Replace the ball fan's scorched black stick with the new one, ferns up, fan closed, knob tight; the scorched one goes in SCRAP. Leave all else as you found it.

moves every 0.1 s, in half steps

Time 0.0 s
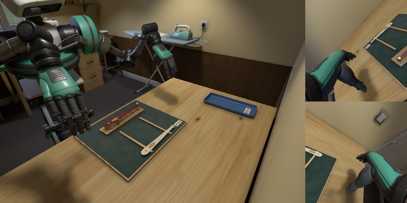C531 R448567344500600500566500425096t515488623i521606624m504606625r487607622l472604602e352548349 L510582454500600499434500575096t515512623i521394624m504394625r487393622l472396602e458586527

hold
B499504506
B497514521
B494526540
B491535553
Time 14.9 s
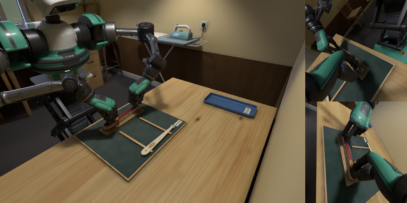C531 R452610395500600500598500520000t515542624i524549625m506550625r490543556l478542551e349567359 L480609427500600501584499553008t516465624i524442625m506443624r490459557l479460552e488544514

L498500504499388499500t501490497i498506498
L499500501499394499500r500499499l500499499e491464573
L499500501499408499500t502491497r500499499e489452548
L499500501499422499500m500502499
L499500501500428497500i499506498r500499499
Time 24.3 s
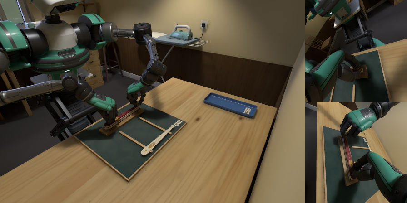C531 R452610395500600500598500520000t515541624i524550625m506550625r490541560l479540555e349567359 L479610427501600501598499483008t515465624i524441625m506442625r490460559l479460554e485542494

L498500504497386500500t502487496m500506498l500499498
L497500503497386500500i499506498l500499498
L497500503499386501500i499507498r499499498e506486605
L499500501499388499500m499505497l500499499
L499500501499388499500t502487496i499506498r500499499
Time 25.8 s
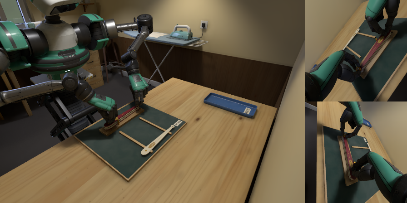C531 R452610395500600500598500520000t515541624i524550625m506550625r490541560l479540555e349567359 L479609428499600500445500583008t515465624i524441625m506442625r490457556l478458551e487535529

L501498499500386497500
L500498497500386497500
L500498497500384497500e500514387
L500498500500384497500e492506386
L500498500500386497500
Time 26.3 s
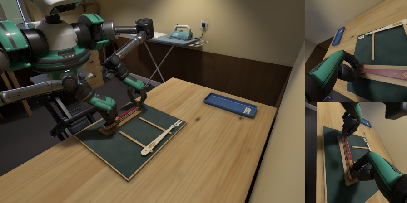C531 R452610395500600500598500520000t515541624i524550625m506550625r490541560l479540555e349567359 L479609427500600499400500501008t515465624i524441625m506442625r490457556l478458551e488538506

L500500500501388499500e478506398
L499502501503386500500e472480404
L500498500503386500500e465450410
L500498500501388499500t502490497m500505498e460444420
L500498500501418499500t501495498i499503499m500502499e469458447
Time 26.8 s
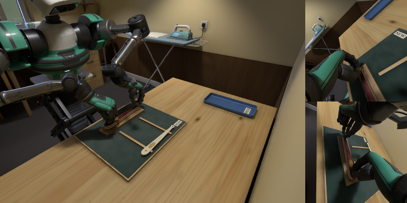C531 R452610395500600500598500520000t515541624i524550625m506550625r490541560l479540555e349567359 L478610427501600499441500419009t515465624i524441625m506442625r490457556l478458551e481532484

L500498500500458500500t499500500i500499500m500499500
Lt500501500
Lt500501500i500498500m500498500
Lt501502500i500498500m500498500
Lt500503500i500496500m500496500
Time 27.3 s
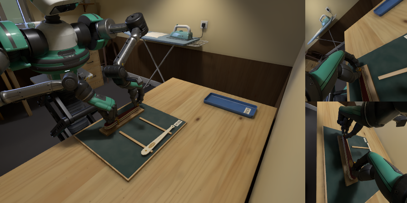C531 R452610395500600500598500520000t515541624i524550625m506550625r490541560l479540555e349567359 L478610427500600500449500414014t515468624i524438625m506439625r490457556l478458551e479530481

Lt500503500
Lt500503500m500497500r500502504l501502502
Li500499500m500498500l501502503
Li500499500m500498500r500502507l501502506
L500494500t500504500i500496500m500496500r500500504
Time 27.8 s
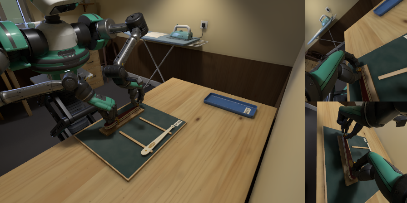C531 R452610395500600500598500520000t515541624i524550625m506550625r490541560l479540555e349567359 L478610427500600500449500414021t515471624i524435625m506435625r490459561l479461556e479530481

L500490500r500500504l500501503
L499490501l500500502
L499494501r500500502l500500502
Lr500500502
hold
Lr500501501
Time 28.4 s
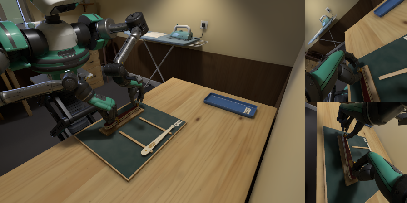C531 R452610395500600500598500520000t515541624i524550625m506550625r490541560l479540555e349567359 L478608427500600500449500414028t514475624i524431625m506432625r490459565l479461559e479529482

L500500500500512500500
L500500500501550501500
L499500501501590501500e508468533
L499500501501610501500
L498498504500612500500e514460560
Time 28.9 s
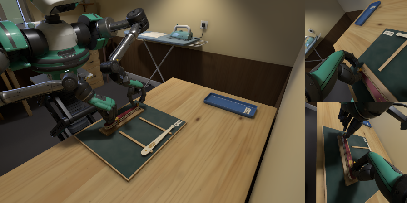C531 R452610395500600500598500520000t515541624i524550625m506550625r490541560l479540555e349567359 L478608427500600500414500450028t515475624i524431625m506432625r490460566l479461559e480524487

L500500503501610501500
L500500503501610501500e517474584
L499500501500612503500
L497498503500612503500e521514616
L497500503500612503500e521544624
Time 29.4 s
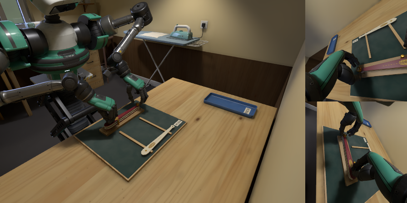C531 R452610395500600500598500520000t515541624i524550625m506550625r490541560l479540555e349567359 L478608427500600501409499542028t515475624i524431625m506432625r490460566l479461559e485520509

L500500500499610501500e512558621
L503500500499604501500
L503500503500598503500
L503498500500588503500
L503500500500576503500
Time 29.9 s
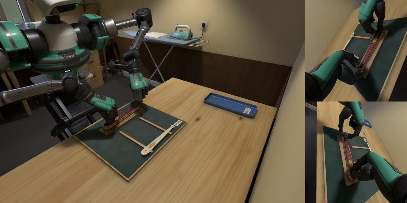C531 R452610395500600500598500520000t515541624i524550625m506550625r490541560l479540555e349567359 L478608428500600501475499597028t515475624i524431625m506432625r490460566l479461559e485527529

L504500499500566503500
L506498500500566503500
L503498500499568501500
L500498500499572501500
L500500500499578501500
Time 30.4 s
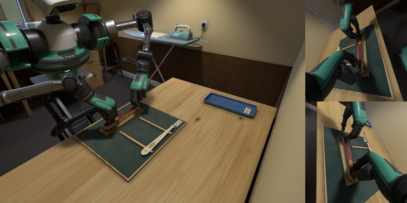C531 R452610395500600500598500520000t515541624i524550625m506550625r490541560l479540555e349567359 L479608428500600500531500595028t515475624i524431625m506432625r490460566l479461559e486532529

L501500499501592501500
L501500499501606501500e511536431
L500498497500614503500
L500498497499614501500e501518400
L500500497500612500500
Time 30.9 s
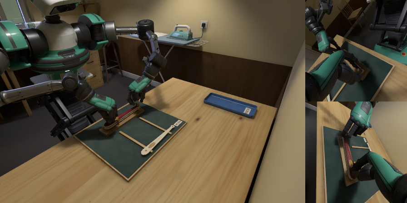C531 R452610395500600500598500520000t515541624i524550625m506550625r490541560l479540555e349567359 L479608427500600500593500537028t515475624i524431625m506432625r490460566l479461559e488541512

L501500499500612500500e487506393
L501500499503614500500
L501500499501614499500e474496402
L501500499501614499500
L500500500501612499500
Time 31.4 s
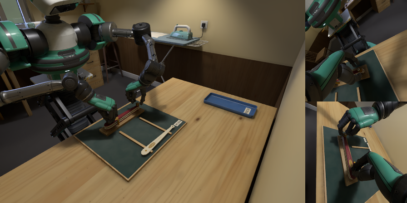C531 R452609395500600500598500520000t515541624i524550625m506550625r490541560l479540555e349567359 L479608427499600499583500444028t515475624i524431625m506432625r490460566l479461559e483541489

L500500500503612497500e475484442
L501500499503596497500
L503498500503558497500
hold
hold
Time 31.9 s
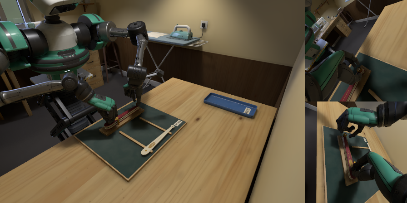C531 R452610395500600500598500520000t515541624i524550625m506550625r490541560l479540555e349567359 L479608427499600501533501406028t515475624i524431625m506432625r490460566l479461559e480539481

L500500500499500499500
hold
hold
L500506500t500499500i500501500
L500510500t501498500
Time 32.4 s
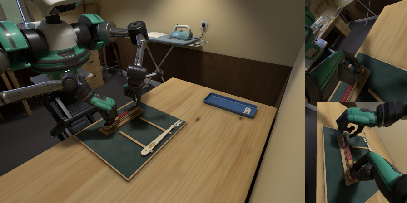C531 R452610395500600500598500520000t515541624i524550625m506550625r490541560l479540555e349567359 L479608427500600500533500406028t515475624i524432625m506432625r490460566l479461559e480539481

L500510500t501492498i499503499m500503499r500500498l500500499
Lt500497500i500504500m500504500r500500501l500500501
Lt500498501i500508501m500509501r500500501
Li500505501m500503501
Lt500498500i500505500m500504500
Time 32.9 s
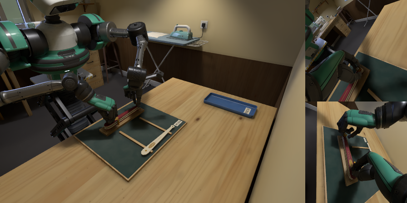C531 R452610395500600500598500520000t515541624i524550625m506550625r490541560l479540555e349567359 L479610427500600500533500406017t515470624i524439626m506439625r490460566l478461560e480540480

Lt500496500m500503500
Lt500495500i500501500
Lt500498500i500501500m501500500
Lt500495498i499504498m500502498r500500499l501500499
L500500500500492500500t501490496i499507497m500505497r500500497l501500497
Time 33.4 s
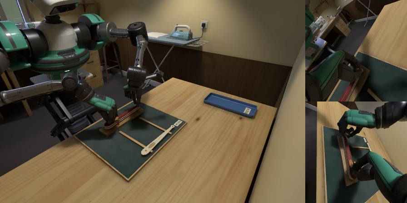C531 R452610395500600500598500520000t515541624i524550625m506550625r490541560l479540555e349567359 L479610427500600500533500406011t515467624i524440626m506440625r490460566l479461560e480540481

L500500500500458500500
L500498503499418499500t502489496i499507498m500505498r500500497l501500497e514510528
L500498503499394499500t502488496i498507498m499506498r500500497l501500497
L501498501499388499500t502487496i498508498r500500497e525504561
L500500503497386500500r500500497l500500498
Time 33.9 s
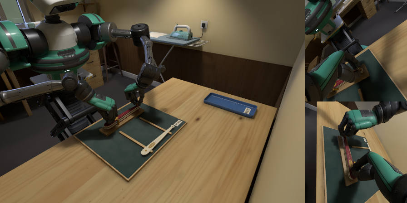C531 R452610395500600500598500520000t515541624i524550625m506550625r490541560l479540555e349567359 L479610427500600500584500445008t515465623i524441625m506442624r490460561l480461555e483542488

L500498503497386500500i498509497m500507497r500500497l500500498
L500498503497388500500e525498599
L499498501499388499500t503487496r500499497l500499498
L499498501499386499500e510486604
L499498501497386500500m500505498
